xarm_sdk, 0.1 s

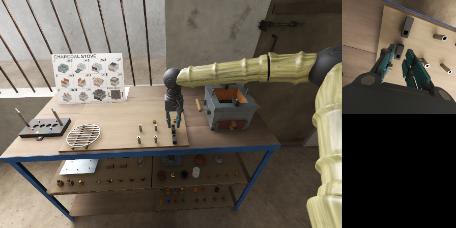R 724 -116 75, 0 0 -100, 9 100 0, 29. Base. Head -9 39. Camera 135 -13 618, 76 -12 -64, -15 -99 0
arm.set_servo_cartesian([724.5, -115.8, 74.9, -179.8, -0.2, 174.8])
arm.set_gripper_position(220)
base.move(0.0, 0.0, 0.0)
head.move(-8.7, 39.5)

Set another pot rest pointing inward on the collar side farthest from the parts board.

arm.set_servo_cartesian([724.8, -115.2, 70.6, -179.9, -0.2, 174.9])
head.move(-8.5, 39.5)
